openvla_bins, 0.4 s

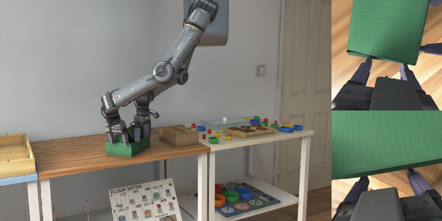R -128 142 1775, -5 98 19, 38 -16 91, 94. L -239 163 1707, 15 86 48, 92 5 -38, 70. Base. Camera 515, -2 -99 -16

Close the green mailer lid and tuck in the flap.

115 132 134 123 130 117 255 128 128 128 128 128 128 190 128 128 128
